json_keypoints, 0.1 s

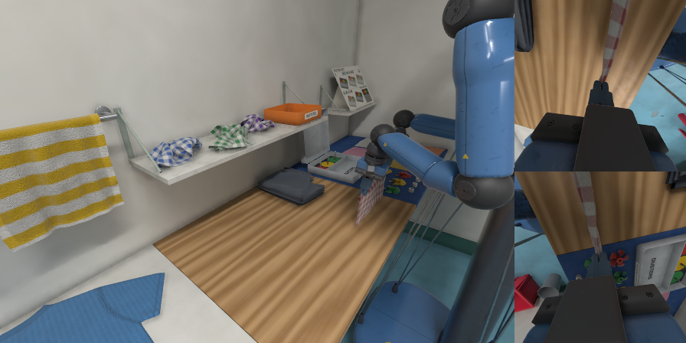R 290 -165 945, 16 0 -99, 99 2 16, 2. L 287 100 945, 16 0 -99, -99 -2 -16, 2. Base. Camera 25 942 1408, 63 -66 -41, -74 -67 -6
{"right": {"points": [270.8, -164.9, 1063.0, 279.3, -164.9, 942.7, 301.4, -164.5, 946.4]}, "left": {"points": [267.8, 99.9, 1063.4, 276.1, 100.3, 943.2, 298.2, 100.6, 946.8]}, "base": [0.0, 0.0, 0.000]}

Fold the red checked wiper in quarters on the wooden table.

{"right": {"points": [291.0, -164.2, 1052.0, 297.9, -164.5, 931.8, 317.7, -164.1, 934.6]}, "left": {"points": [287.7, 100.3, 1052.6, 294.5, 100.4, 932.3, 314.3, 100.7, 935.1]}, "base": [0.1, 0.0, 0.000]}
